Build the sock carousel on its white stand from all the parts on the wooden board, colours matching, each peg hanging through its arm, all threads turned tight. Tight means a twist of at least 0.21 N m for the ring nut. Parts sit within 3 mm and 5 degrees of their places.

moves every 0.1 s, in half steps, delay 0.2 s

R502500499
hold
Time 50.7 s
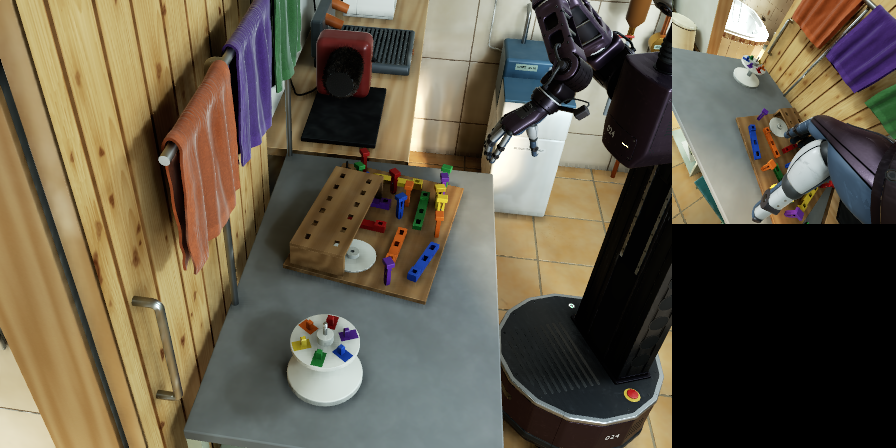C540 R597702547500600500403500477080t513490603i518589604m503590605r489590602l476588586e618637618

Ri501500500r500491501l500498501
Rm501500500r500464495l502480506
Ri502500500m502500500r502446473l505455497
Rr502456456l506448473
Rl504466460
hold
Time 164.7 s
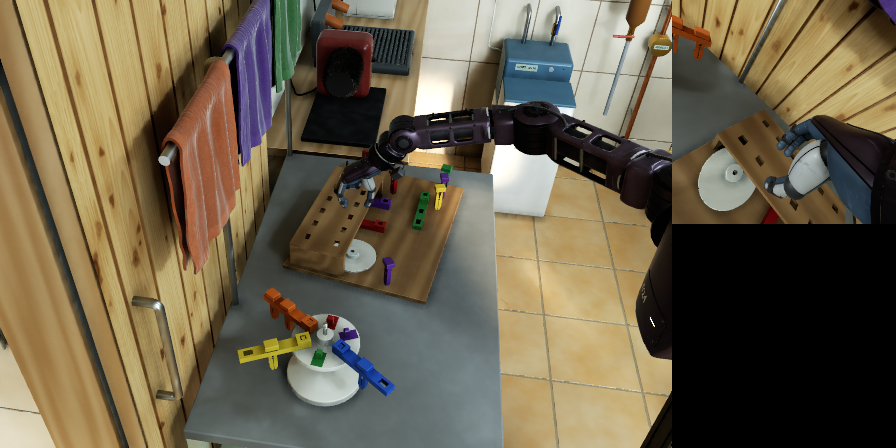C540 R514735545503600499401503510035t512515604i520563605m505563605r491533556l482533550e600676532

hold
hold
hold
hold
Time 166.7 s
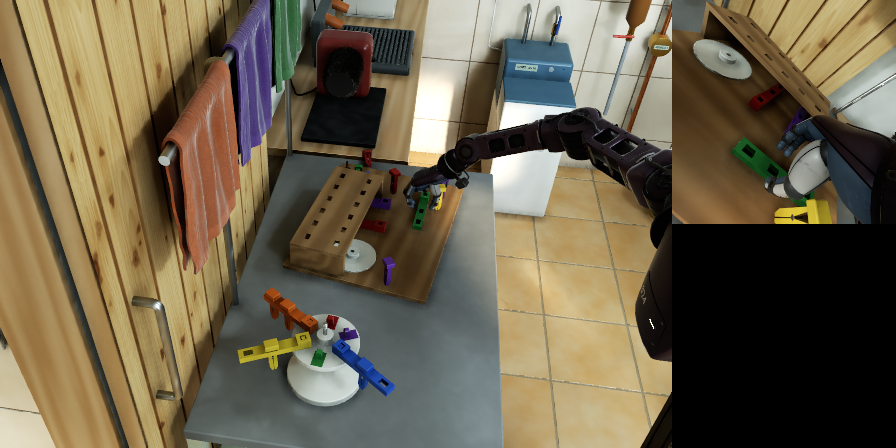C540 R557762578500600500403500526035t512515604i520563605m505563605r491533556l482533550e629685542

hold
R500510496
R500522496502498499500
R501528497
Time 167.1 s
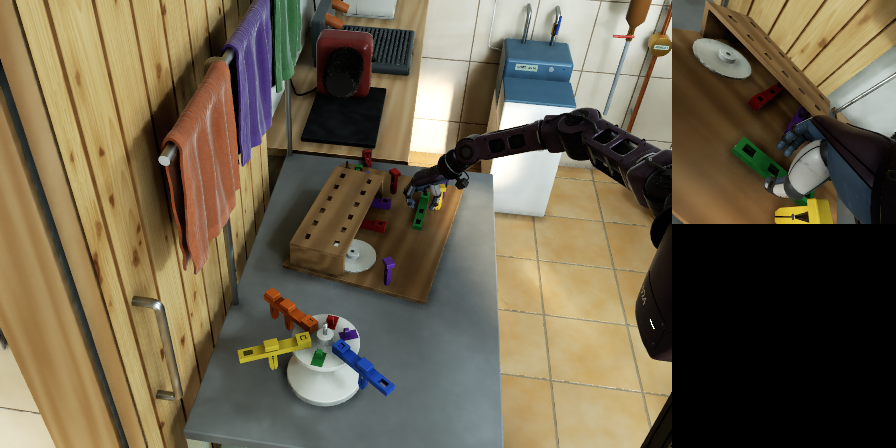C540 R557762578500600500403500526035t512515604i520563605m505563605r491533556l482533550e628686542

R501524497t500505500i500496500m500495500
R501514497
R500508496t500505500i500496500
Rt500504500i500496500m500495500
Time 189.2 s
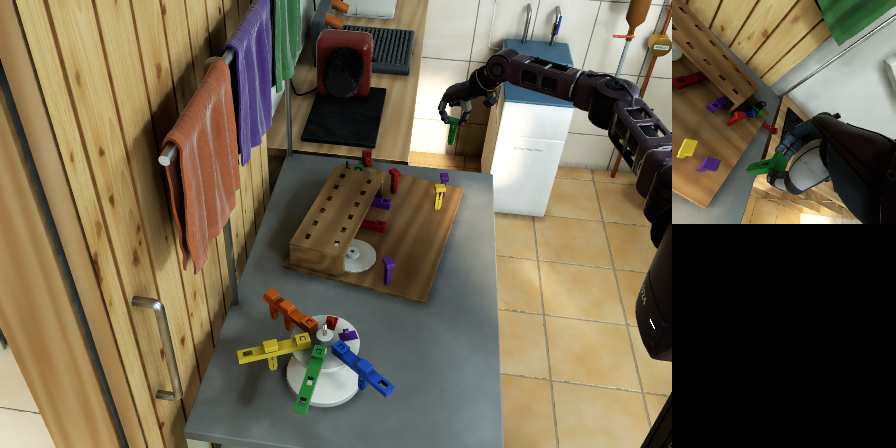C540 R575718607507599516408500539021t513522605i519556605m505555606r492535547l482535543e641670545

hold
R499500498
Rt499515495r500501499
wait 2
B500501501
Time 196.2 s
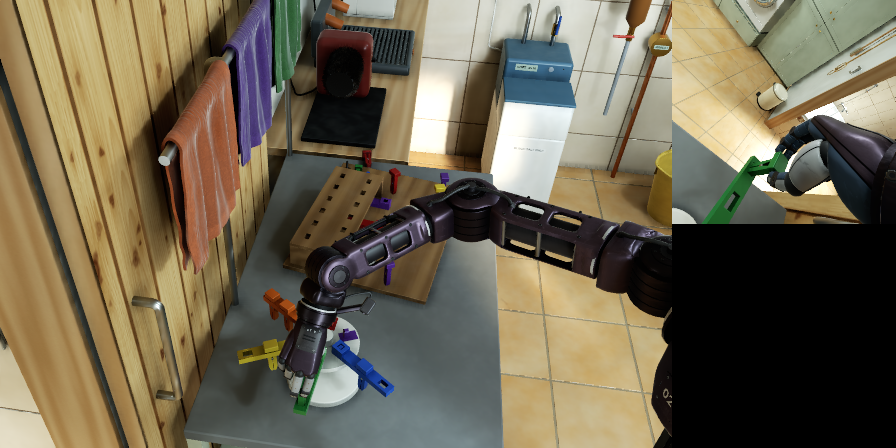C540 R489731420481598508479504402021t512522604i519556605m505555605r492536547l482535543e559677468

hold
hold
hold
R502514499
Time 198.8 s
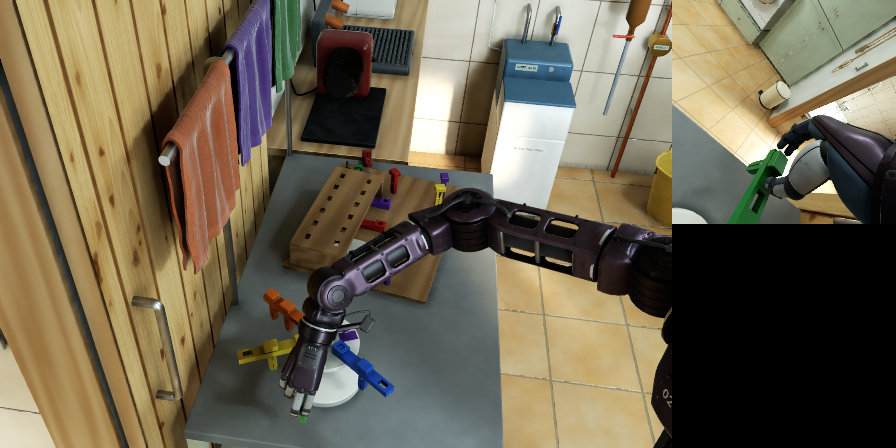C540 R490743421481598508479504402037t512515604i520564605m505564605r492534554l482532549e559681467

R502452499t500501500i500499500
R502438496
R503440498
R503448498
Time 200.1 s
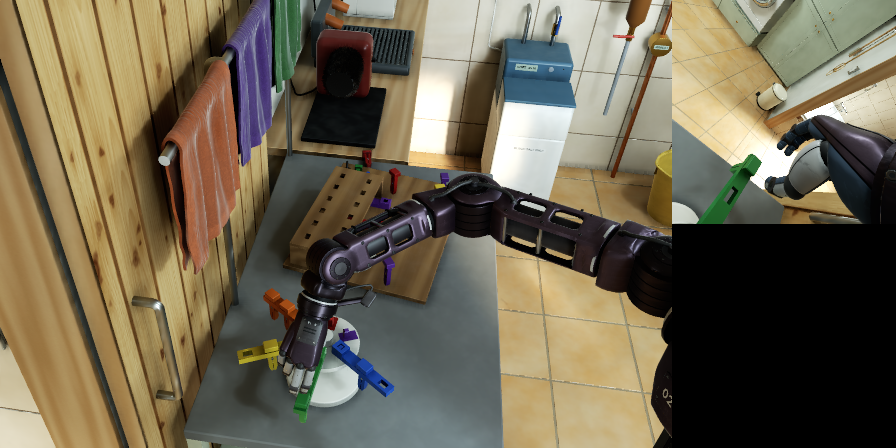C540 R490728424481598509478504403036t512515604i520563605m505564605r492534555l482532550e561675474

B481452457
B480449455
R502498496 B481453458
B484460463
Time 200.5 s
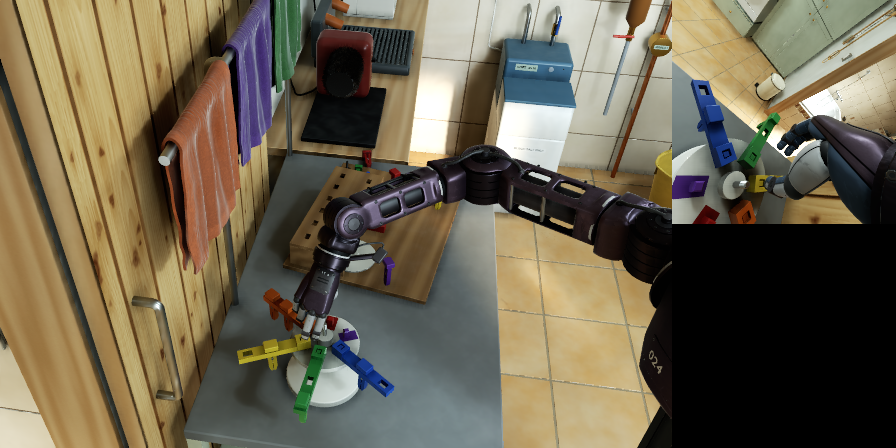C540 R495728455482598510469504405036t512515604i520563605m505564605r492534555l482532550e570675496

B488470473
B494483484
B498492492
B499489489
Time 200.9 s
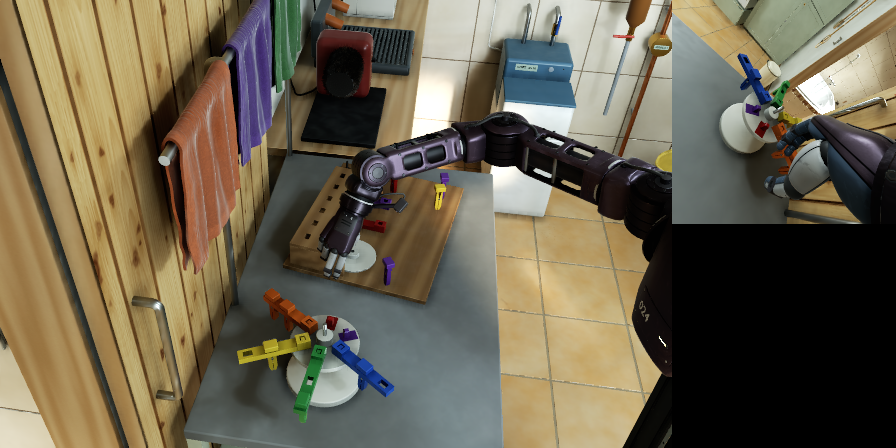C540 R506728492483598512458503409036t512515604i520563605m505564605r492534555l482532550e584675524

B497476480
B495463468
B493454460
B492448455
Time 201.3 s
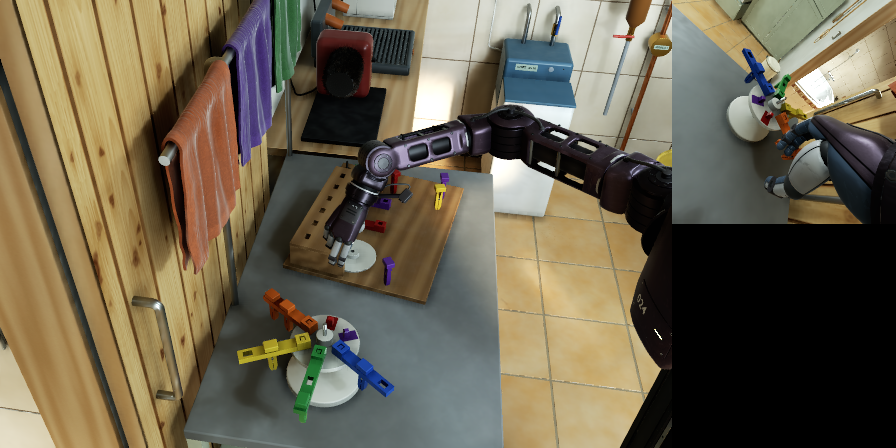C540 R507727498483598513456505410036t512515604i520563605m505564605r492534555l482532550e587675530

B492447455
B492451457
B494460464
B496471474
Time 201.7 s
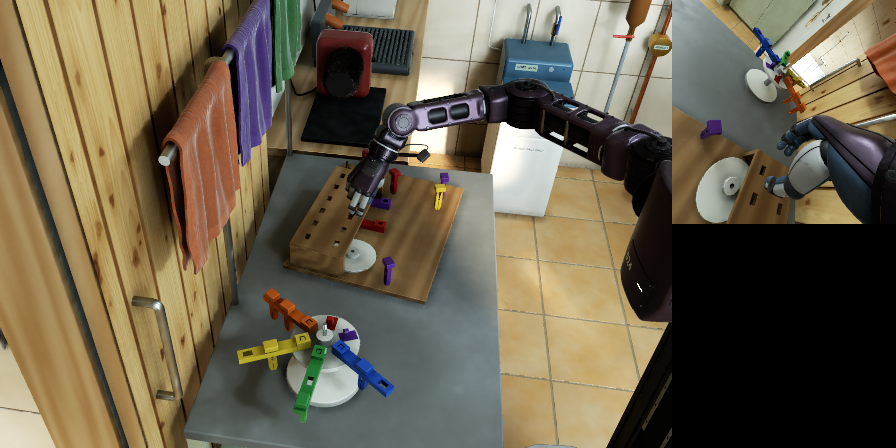C540 R519728538485598514445504417036t512515604i520563605m505564605r492534555l482532550e602675558

B498484485
hold
hold
hold
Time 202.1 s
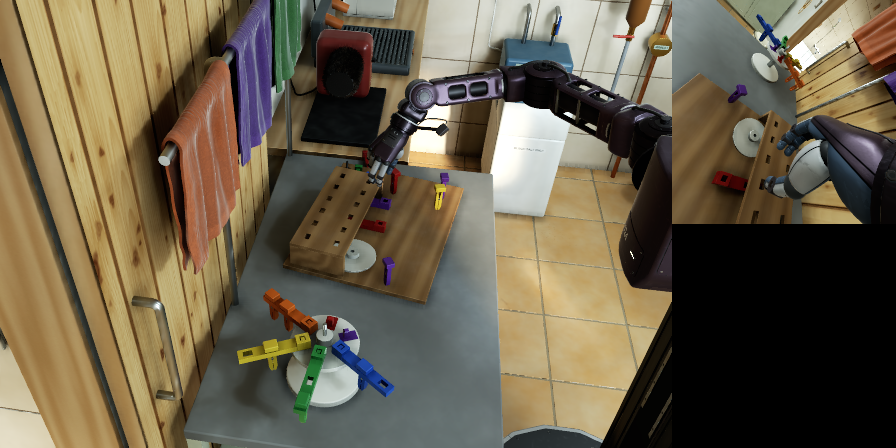C540 R530728562486598515439503421036t512515604i520563605m505564605r492534555l482532550e614675575

hold
hold
hold
hold
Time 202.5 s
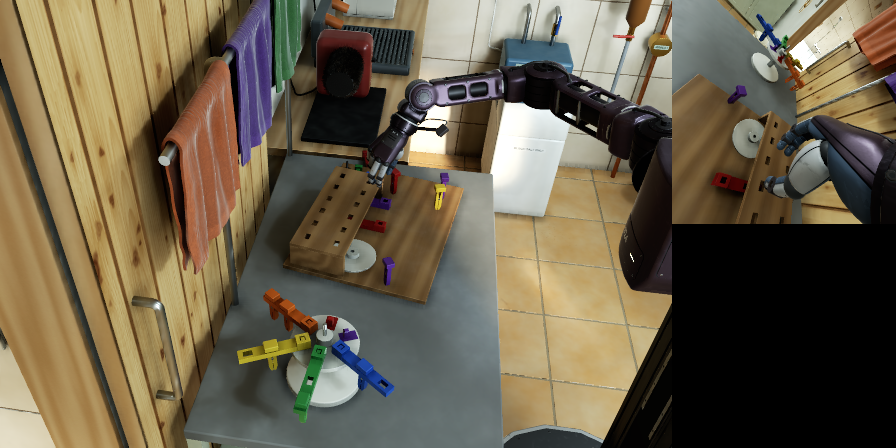C540 R530728561486598516439504421036t512515604i520563605m505564605r492534555l482532550e614675574

hold
hold
hold
hold
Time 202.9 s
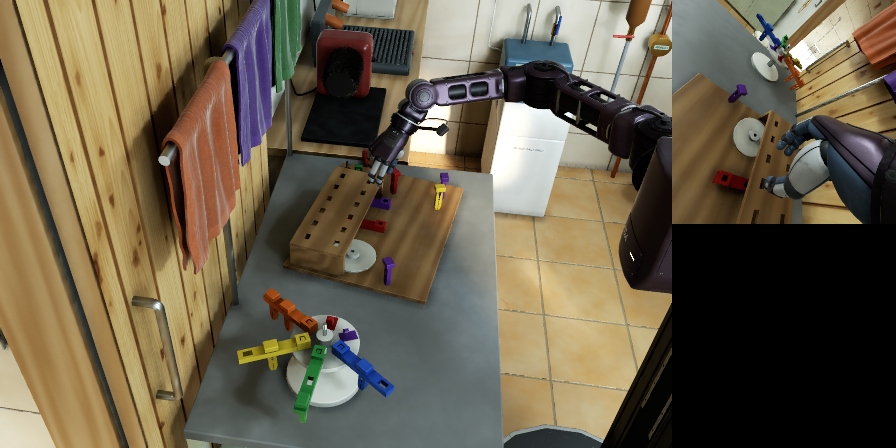C540 R530728561486598516439504421036t512515604i520563605m505564605r492534555l482532550e614675575

R504524500505490508500
R507552503508480516500
R510586508513470527500
R509604511514464534500
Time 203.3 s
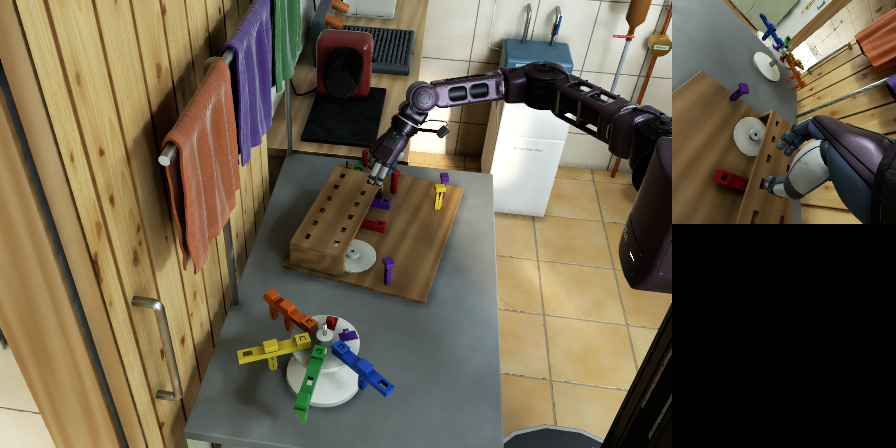C540 R530730562482597517442504419036t512515604i520563605m505564605r492534555l482532550e614676575

R511612510514464534500
R510604508509470530500
R505582504505480518500
R503562501
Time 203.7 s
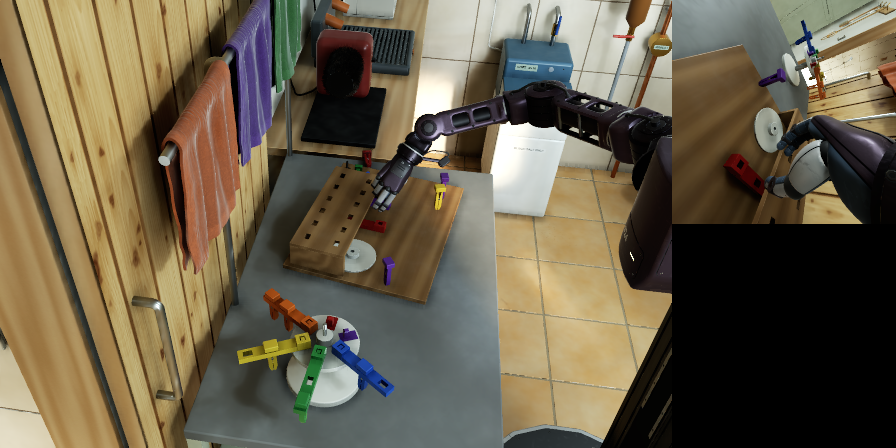C540 R531753564457589517463500407036t512515604i520563605m505564605r492534555l482532550e618690574

R501532497
R502512499503500501500
Re498494501
hold
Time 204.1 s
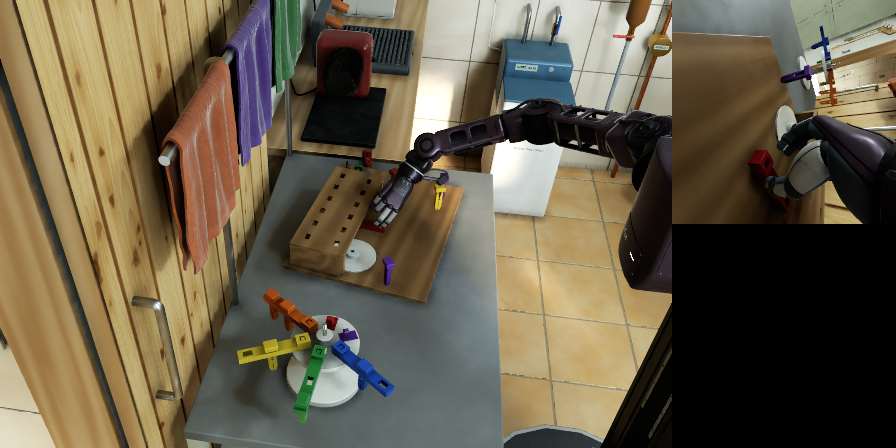C540 R531761564453587516467500406036t512515604i520563605m505564605r492534555l482532550e617696571

hold
hold
R500512496498498501500
R500524496
R500530496
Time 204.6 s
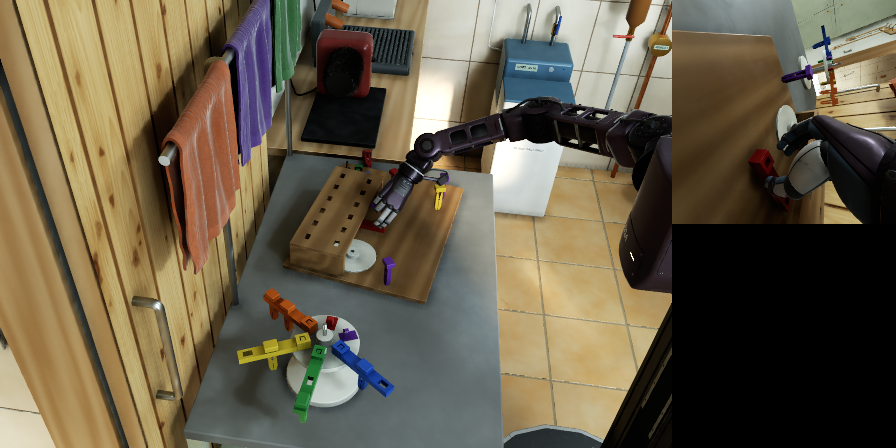C540 R531761565453587517467500406036t512515604i520563605m505564605r492534555l482532550e617696571

R499524498t500505500i500496500m500495500
R501516497
R501508497i500496500m500495500
Rt500504500i500496500m500495500
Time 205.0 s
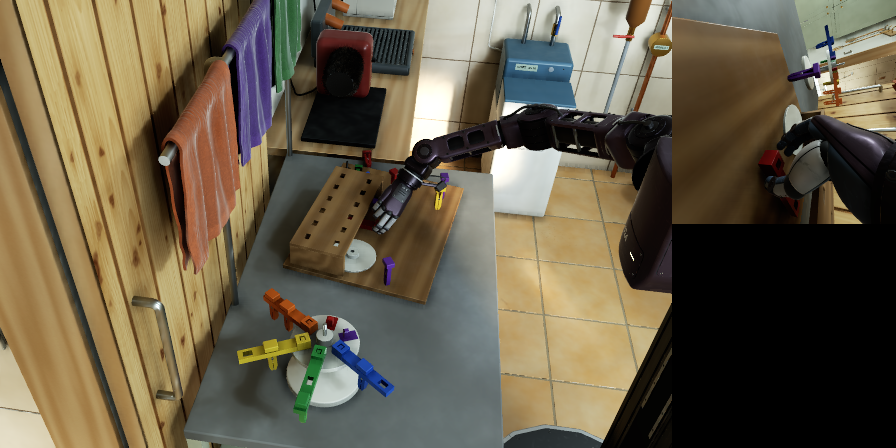C540 R531766564453587516468499405034t512516604i520563605m505563605r492534555l482532550e615699569

Rt500504500i500496500m500495500
Rt500504500i500496500m500495500
Rt500504500i500495500m500495500
Rt500499500i500495500m501500500
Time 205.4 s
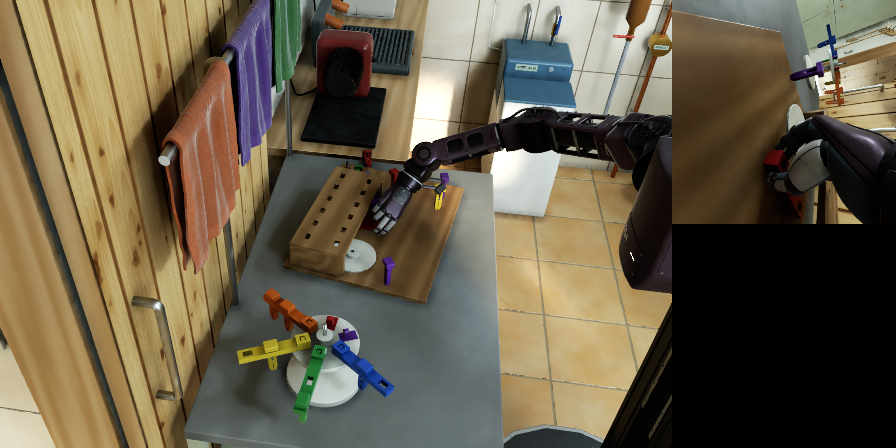C540 R530767564452587516468499405022t513522605i520557605m505556605r492534555l482532550e615700568

Ri500495500
R502500499t500502499i500499499m500498499
R512498497t501515496i499495498m499493497r500500499l500501499
R531494492502498499500t503526491i498490496m499488495r500500497l501500498
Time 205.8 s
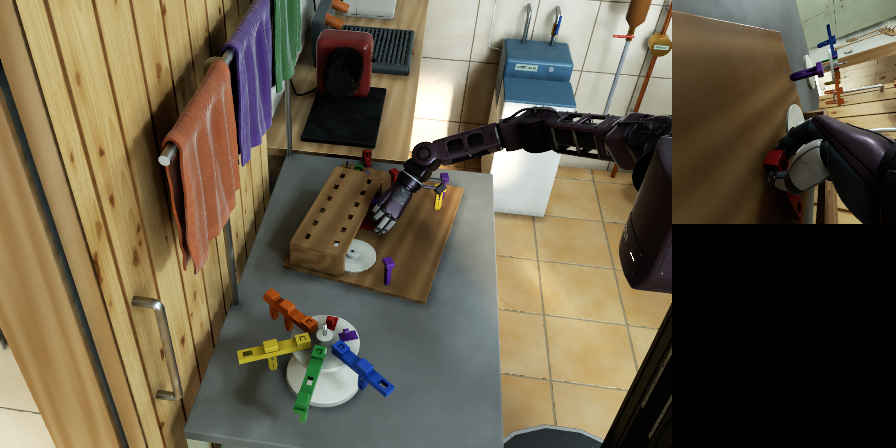C540 R530767564452587516468499405021t513521605i520554606m506555606r492534555l482532550e615700568

R550490485t503527490i498488496m499487495
R564492478t502521493i499490497m500489496l501500498
R571496474r499500498l500500498e559474534
R573498473r499500498e557472530
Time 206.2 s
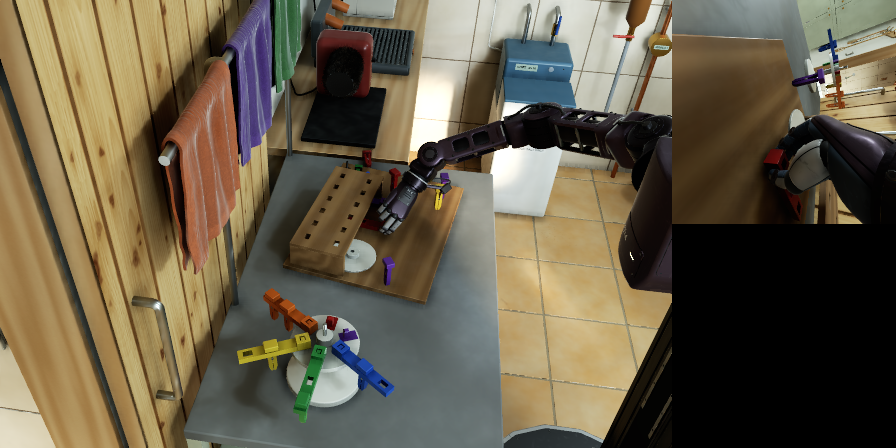C540 R535766563453587516468500405016t513524604i520554605m505553605r492534553l483533548e620698572

R571496474r500500498l500500498e554474525
R569492475e554470522
R554466480r500500498l500501498e542458521
R529426486e536448520
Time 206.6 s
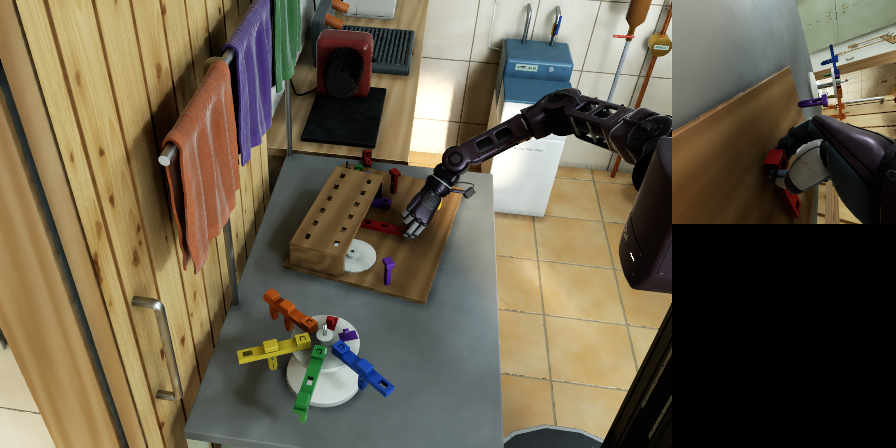C540 R549766558453587516468501405017t513524604i521553605m506553605r491534551l482533546e632693578

R497398481500502500500t502522492i498490497m499488495r500500498
R474394462500508500500t502525490i498489496m498487494r500501498l500501499
R452418436500514500500t502523492i498490497m498488495
R435450413499520498500t502522492l500501499
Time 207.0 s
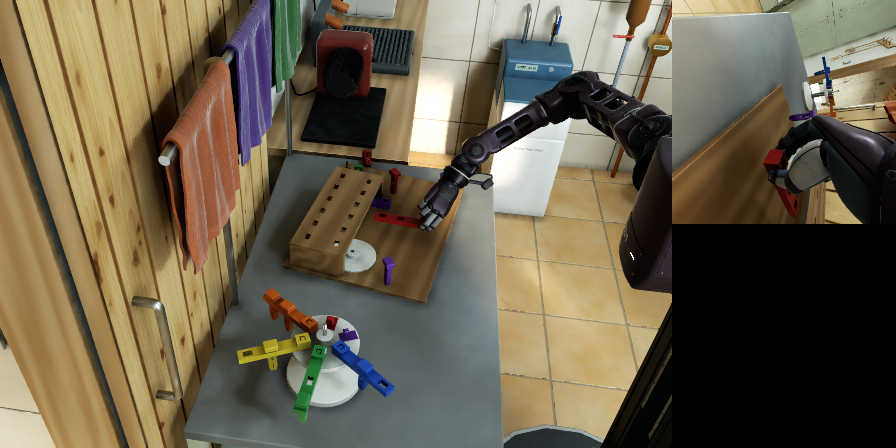C540 R556754555453586516468500405017t513524604i520553605m506553605r492534549l482534544e639684581

R425476396499524498500t503525490i498489496m500487494r500501499
R421488391500526500500t503527488i498487495m500486493
R421492391499526503500t503529488i498486495
R421492394499526503500t503528488
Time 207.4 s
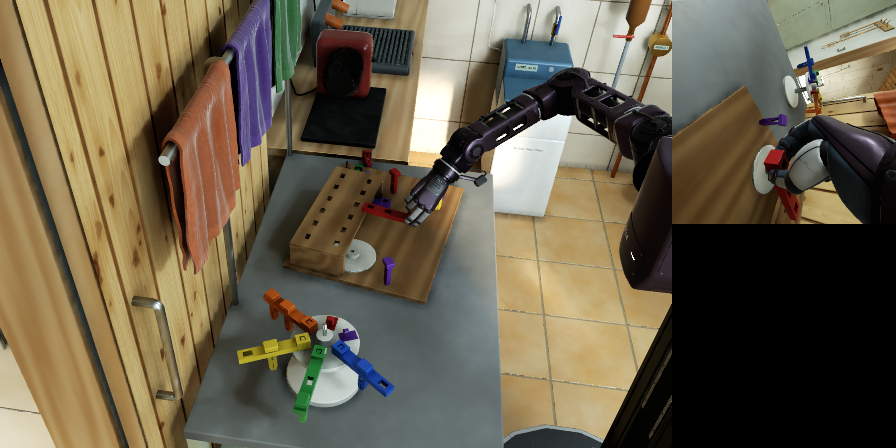C540 R544743541456587522457501410016t513524604i520554605m504553605r492535548l482535543e629683579

R423494393498526501500m500485493
R423492393500524500500
R425500396500524500500
R427514400501524502500
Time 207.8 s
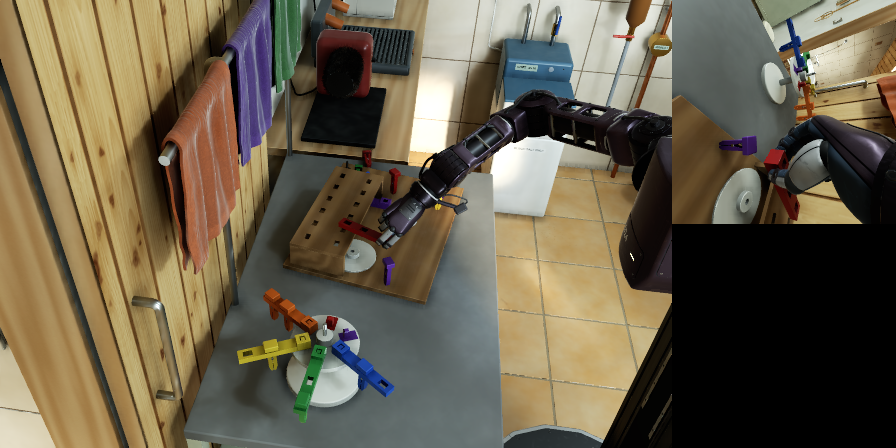C540 R529741520459587529443500418016t513524604i520553605m505553605r492536547l482535543e609692569

R439540415501520502500e436536406
R455568436500514500500e457540418
R474590462500510500500e482544438
R491598482
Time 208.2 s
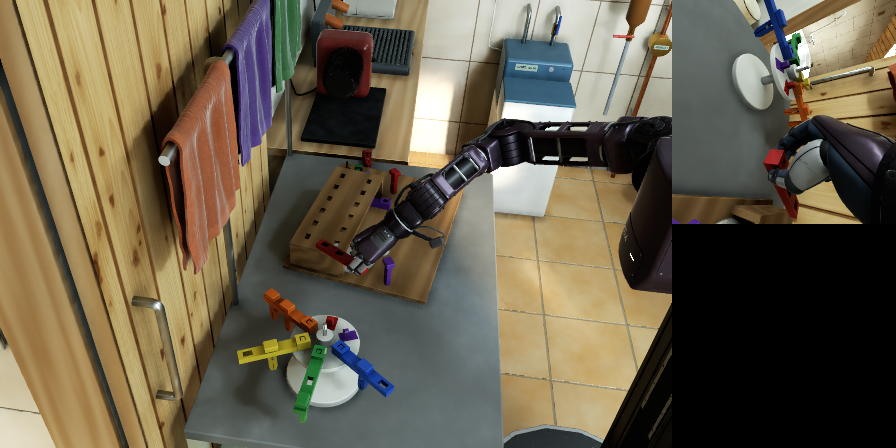C540 R514744501464587535431500428016t513524604i520553605m506553605r492536547l482535543e593699550

R500590496
R503574501
R503550501
Rt502521493i499491497m498489495
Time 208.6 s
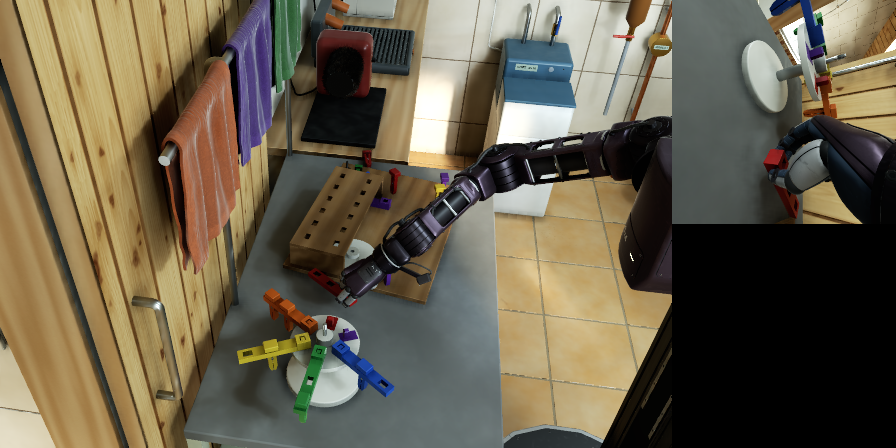C540 R510763496466587536428500431016t513524604i520553605m506553605r492536547l482535543e591709539

Rt502520493
Rm499489495
hold
R502500499
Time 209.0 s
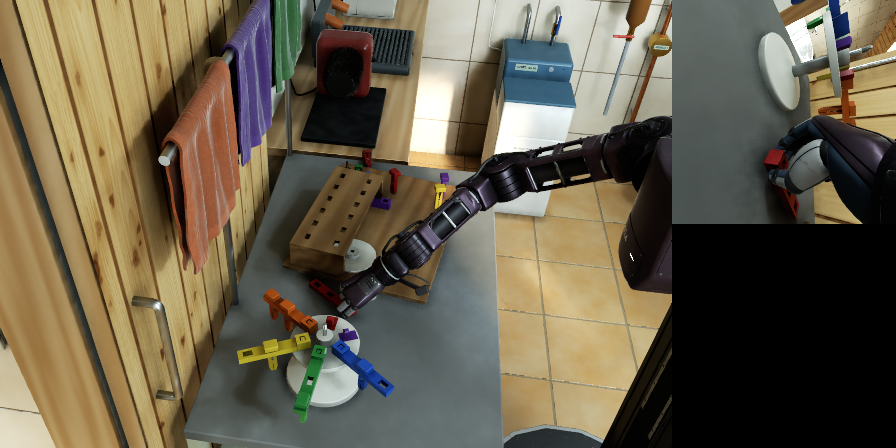C540 R511768496466587536428500431016t513524604i520553605m505553605r492536547l482535543e591710538

R501502497504500502500
R501504497506500506500
R500506496507500507500
R498506497507500507500
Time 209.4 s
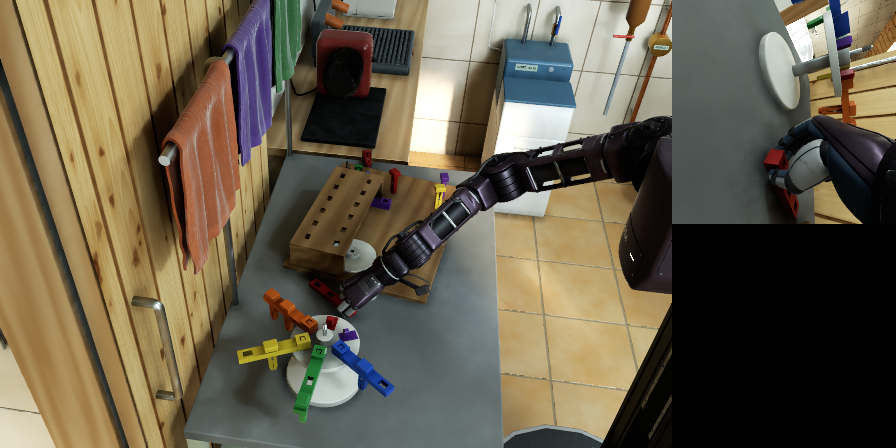C540 R511768497465586537428500431016t513524604i520553605m506553605r492536547l482535543e592710538

R499506498
R501506497
hold
R502504496
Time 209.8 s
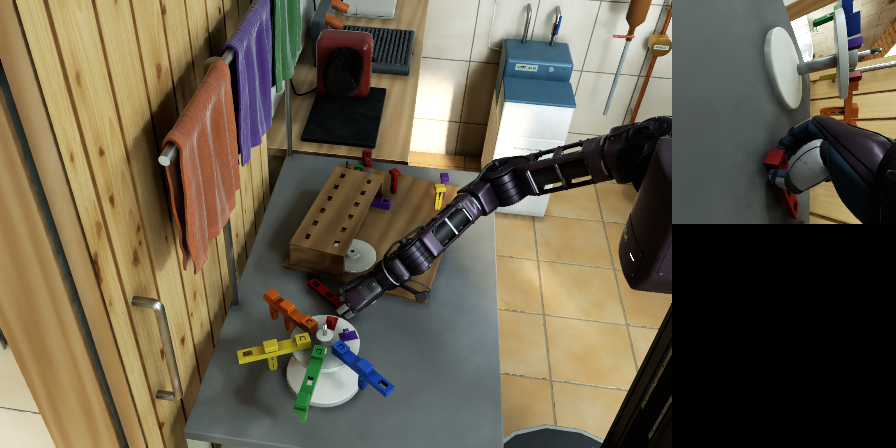C540 R510770497462583540428500431016t513524604i520553605m506553605r492536547l482535543e592712536

R502504499
R501498497
R502498499t502523491i498490497m499487494
hold
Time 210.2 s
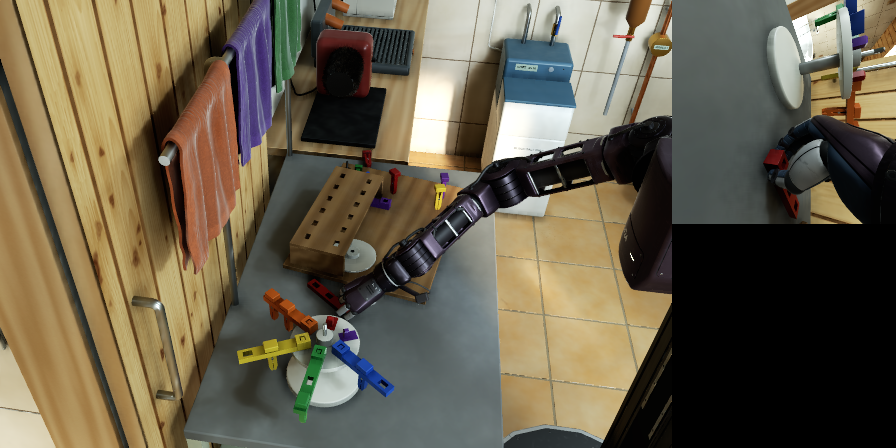C540 R510770496462583540428500431016t513524604i520553605m506553605r492536547l482535543e592713536

hold
Rt501523492
hold
Rt501522492m499488494
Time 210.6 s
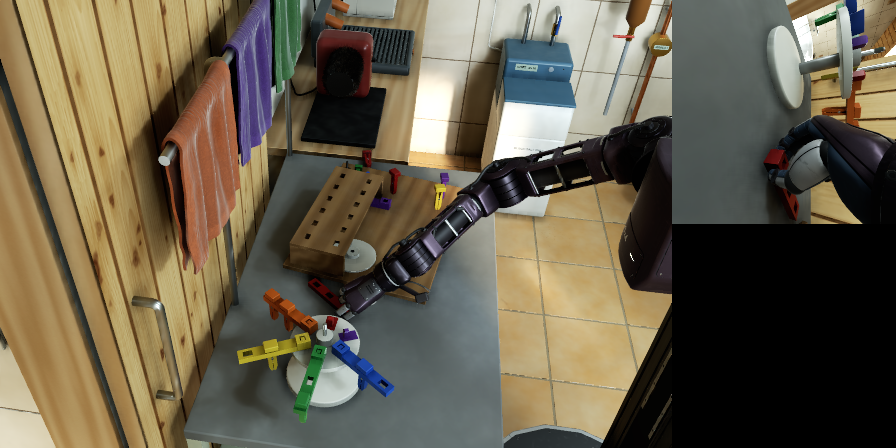C540 R510770497462583540428500431016t513524604i520554605m505553605r492536547l482535543e592713536

Rt501511497i500495499m500494498
Rt501500500i500501500m501500500
Rt500498500i500503500m500502500
Rt500496500i500505500m500504500
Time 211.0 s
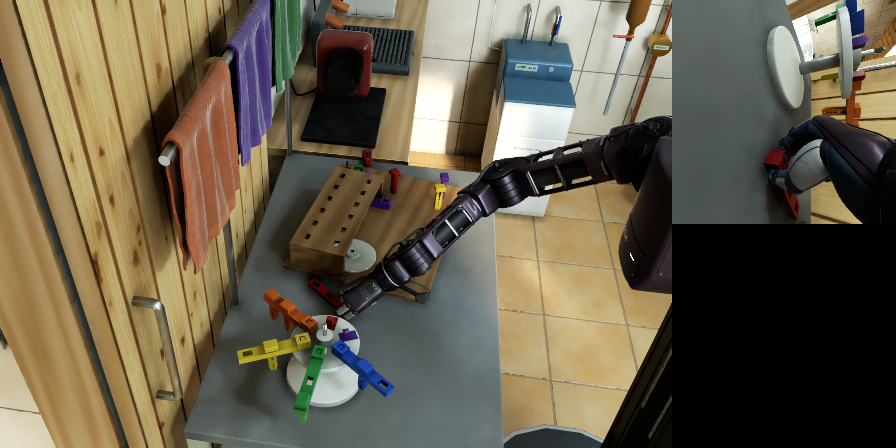C540 R510770497462583540428500431017t512524604i520554605m505553605r492536547l482535543e592713536

Rt500493500i500509500m499509500r500500501l500500501
Ri500506500r500499503l500499503
Rt500496500m500505500r500497504l501498504
Rr500499505l501499504
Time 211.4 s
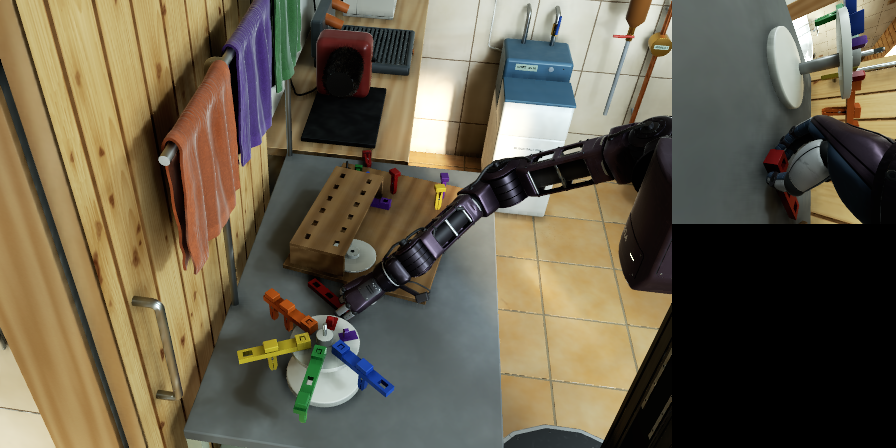C540 R510770497462583540428500431026t513520605i520559605m505558606r492536547l482535543e592713536

Rl500500503
Rr500500502l500500502
Rr500500502
Rl500500501
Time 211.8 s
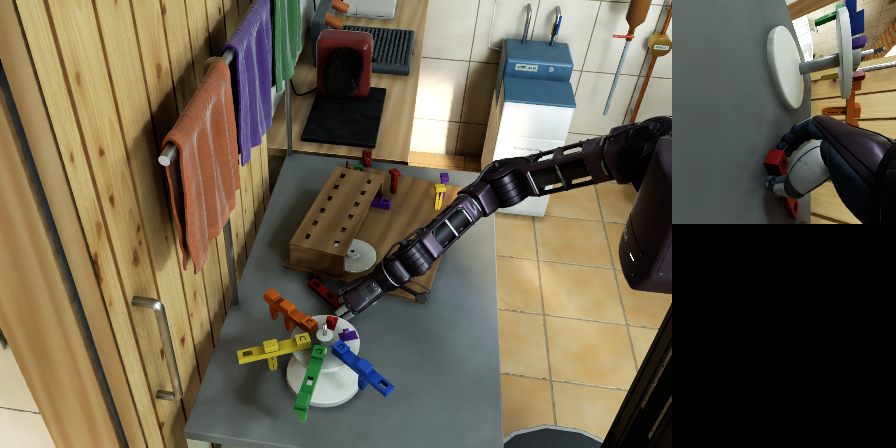C540 R510770497462583540428500431034t513516605i520562605m505563606r492534553l482533548e592713536

Rr500500502l500500501
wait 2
R501478497
R501458497499500498500i500501500m500501500
R496450505487502487500
R491458513474502474500
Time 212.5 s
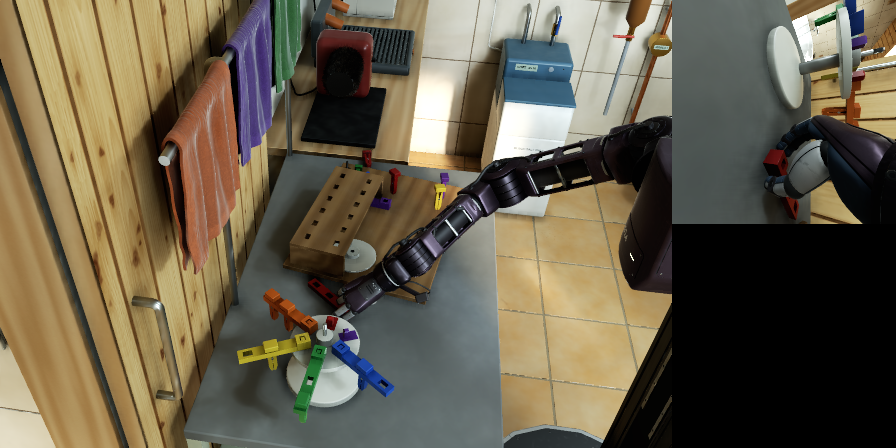C540 R510769496462583540428500431034t513516605i520562605m505563606r492534555l482533549e592712536

R483472518462502463500
R481486519458504460500
R482494516459504462500
R486500511462504467500
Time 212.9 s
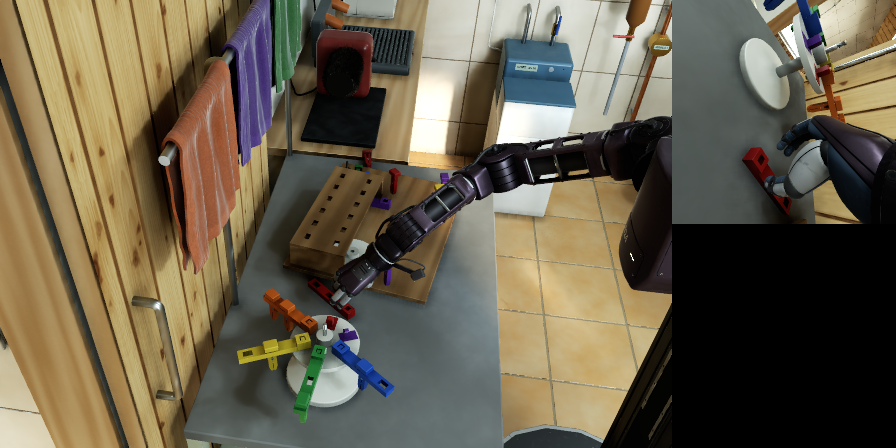C540 R509762498475593527427501432035t513516605i520563605m505564606r492534555l482533549e589705540

R491510508473502477500
R497524502484502486500
R500520500492500495500
hold
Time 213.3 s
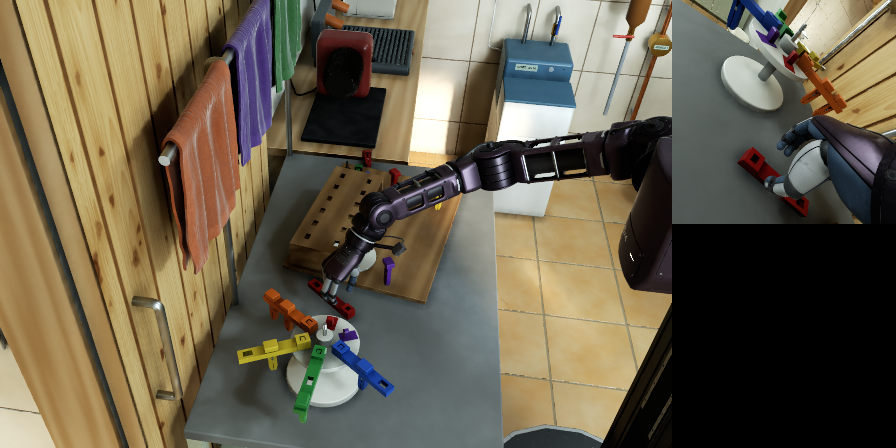C540 R506763501498600503425500433035t513516605i520563605m505564606r492534555l482533549e584702533

R502500499500500500500
hold
hold
R503512498
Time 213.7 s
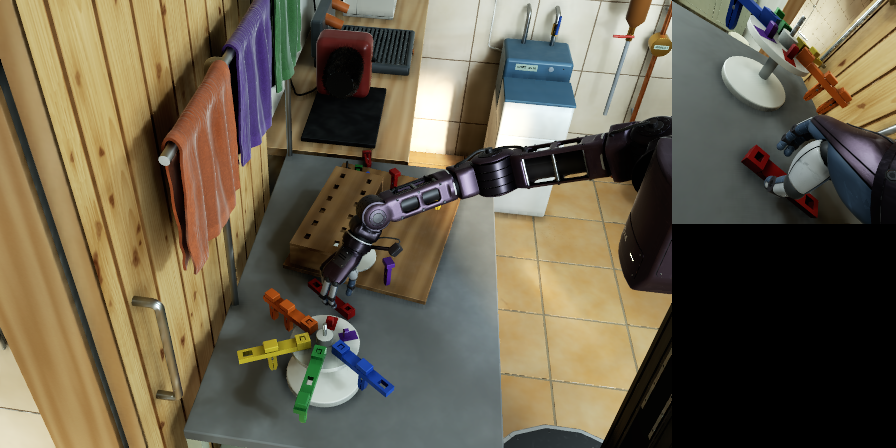C540 R506765501499600500425500433035t513516605i520563605m505564606r492534555l482533549e584703532

R504524500499500498500
R504530500
R502524496t500505500i500495500m500494500
R501516497
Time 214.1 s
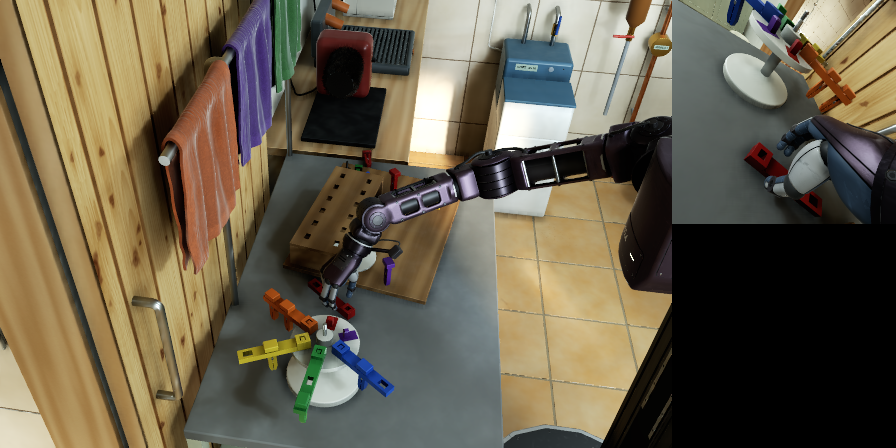C540 R506767501500600500425500433035t513516605i520563605m505564606r492534555l482533549e584704530

R501508497t500505500m500494500
Rt500504500i500495500m500494499
Rt500504500i500495500m500494500
Rt500504500i500495500m500494500
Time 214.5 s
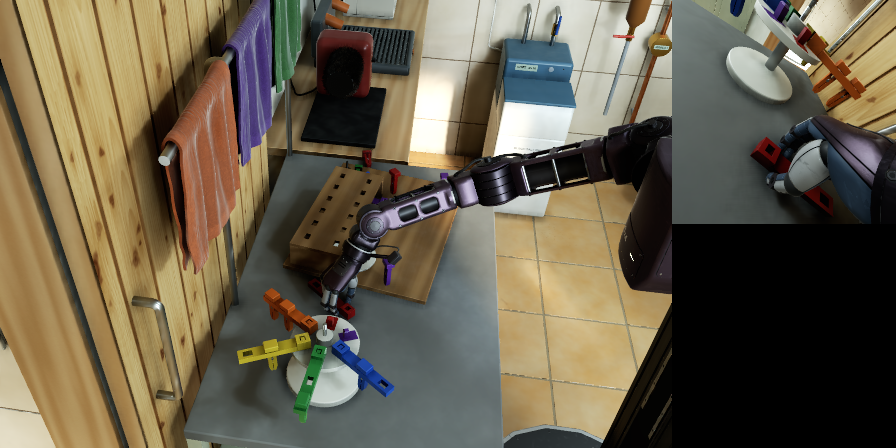C540 R506771501500600500425500433025t513520605i520558605m505557606r492534555l482533549e584705527

Rt499500500i500495500m500499500
R502500499i500495500
Rt501512497i499496499m500494498r500500499
Rt502524492i499492497m499489495r500500498l501500498
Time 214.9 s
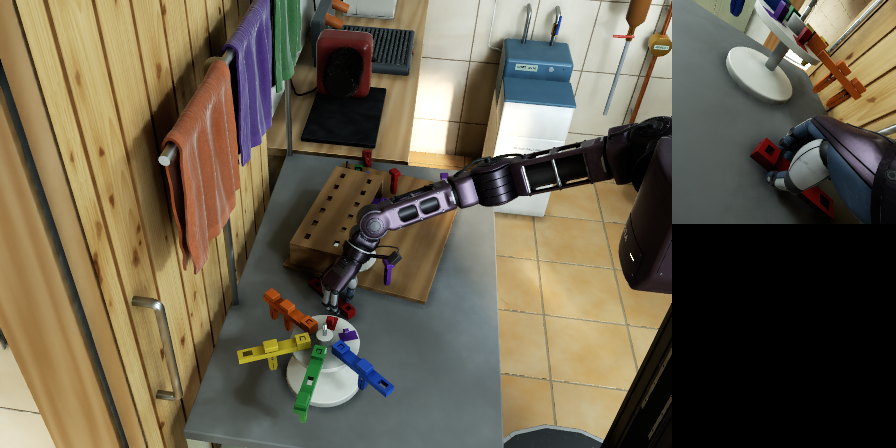C540 R506771501500600500425500433020t513521605i520553606m505554606r492534555l482533549e584705527

Rt504532487i498488495m499485493
R502494499i498487495r500500497
R501474497i498486495m500485493l500500498
R501446497r500500498
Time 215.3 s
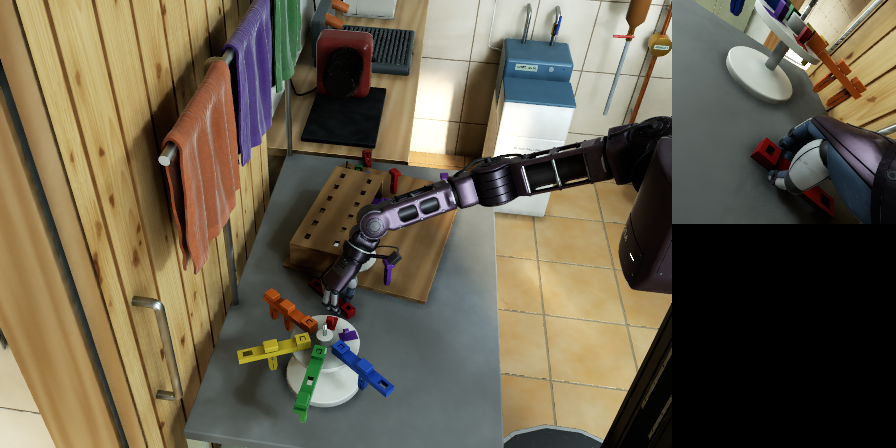C540 R506771501500600500425500433016t513524604i520553605m505553605r492534554l482533548e584705527

R501414494501504502500r500500498l500500498
R502394489501508502500
R499388472500526500500r500500498l500501498e495444544
R498398452500544500500e485444521
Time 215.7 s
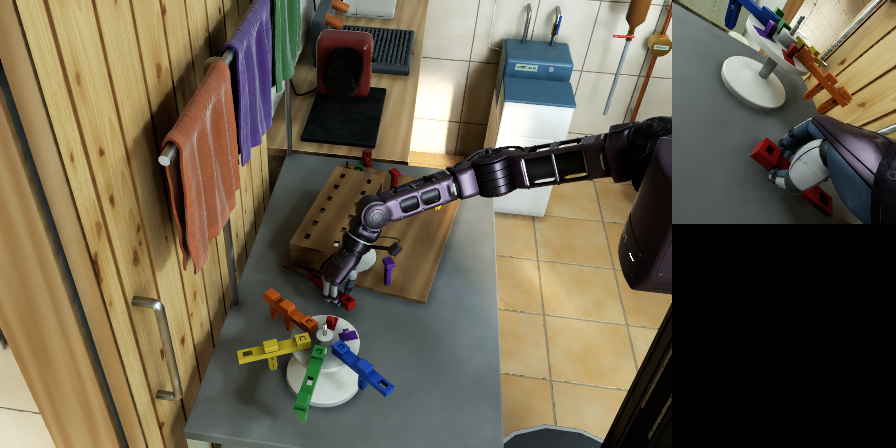C540 R506762501500600500425500434016t513524604i520553605m506553605r492534551l482533546e584702533

R495424432500560500500r500500498l500501498e479460490
R492446424500570500500
R490464421499574498500
R491468423498574501500r499501499l500501499
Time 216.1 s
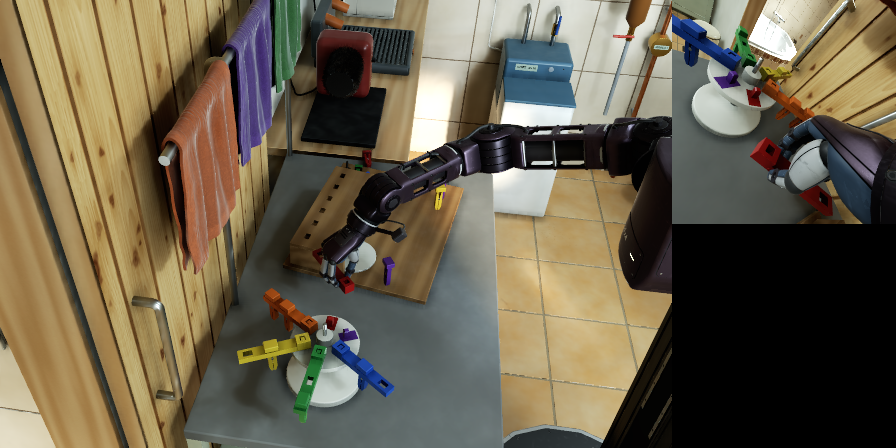C540 R505742492500600501408500460016t513524604i520553605m507553605r492534549l482534544e581692536

R493472429498568501500
R494476438499560503500e472480416
R496496453500544500500e478476428
R498512471500528500500t504529488r500501499
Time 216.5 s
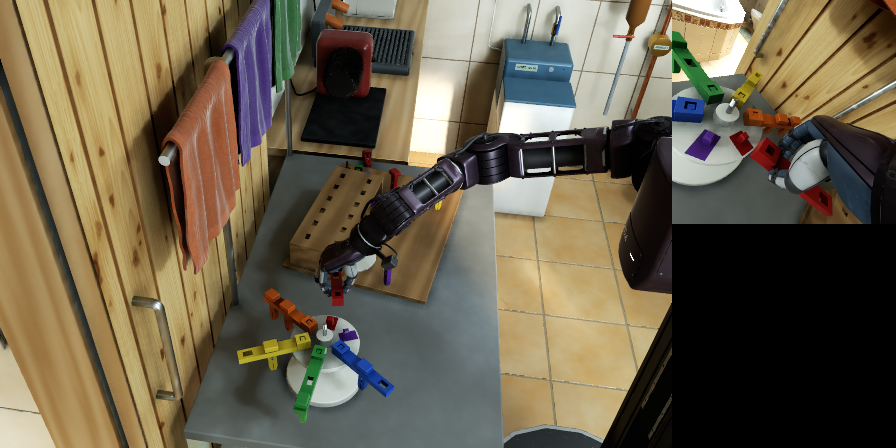C540 R503736477500600500400500507016t513524604i520553605m507553605r491534548l482535543e576690520

R500516486500514500500
hold
hold
hold
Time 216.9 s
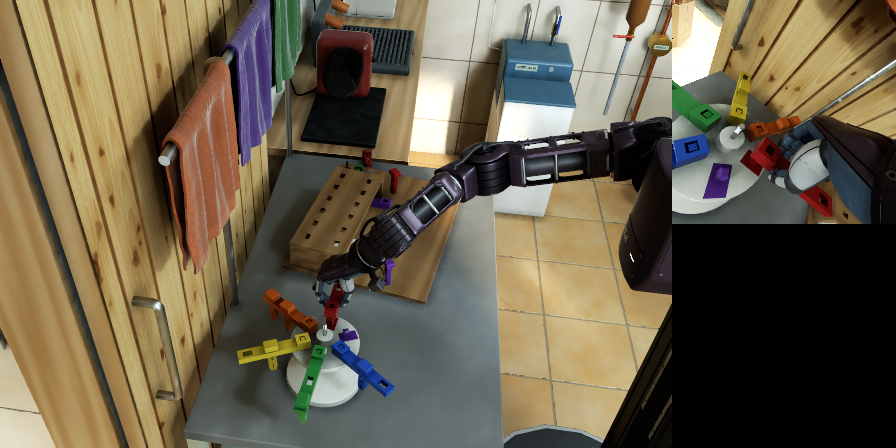C540 R502737472500600500403500524016t513524604i520553605m507553605r491535547l482535543e574688514

R502500499501500502500
R500502500504502502500
R500504500505502504500
R500506500
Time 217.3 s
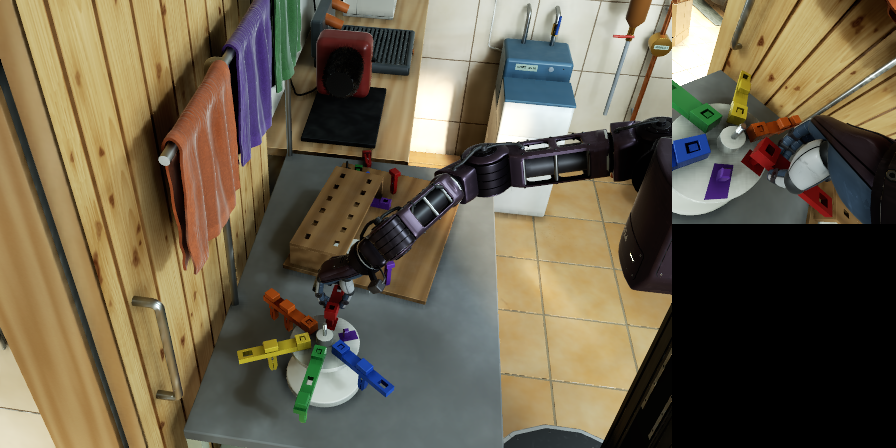C540 R502738472499600501403499525016t513524604i520553605m507553605r491535547l482535543e574688514

R502506499
R502508499
R502508499
R502508499
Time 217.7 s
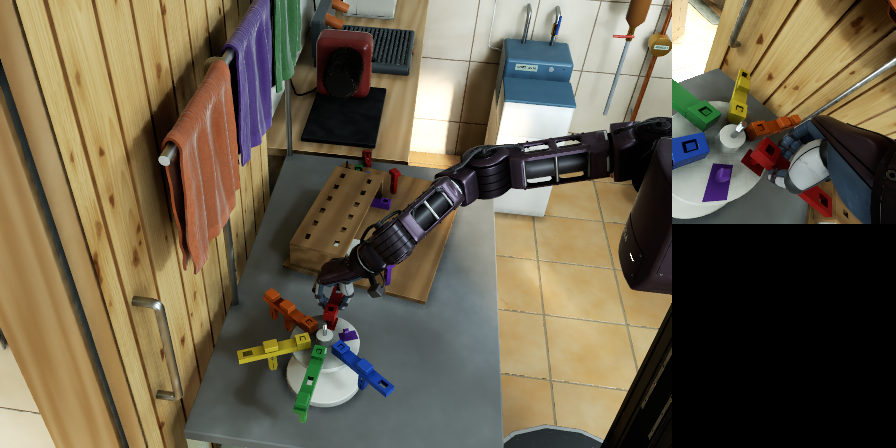C540 R502739472498600503403497526016t513524604i520553605m507553605r491535547l482535543e574689513

R503508498
R503508498
R502510499
R502510499
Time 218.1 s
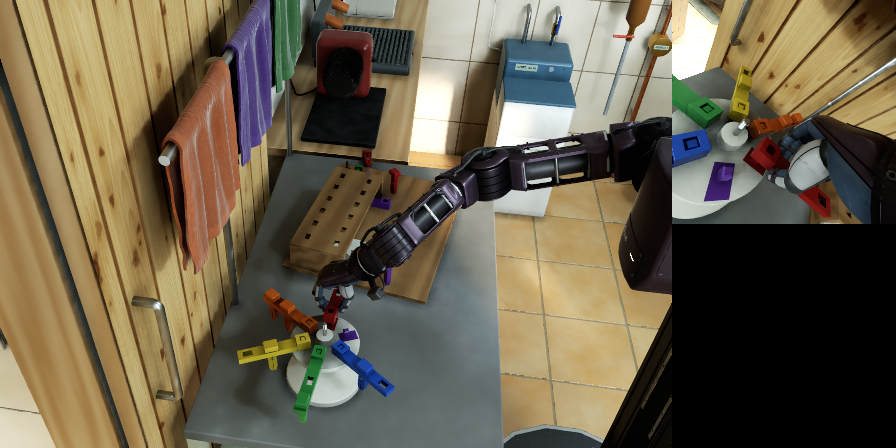C540 R502741472498600502403497526016t514524604i520553605m507553605r491535547l482535543e575690513

R502510499
R502508499
R502508499
R502510499
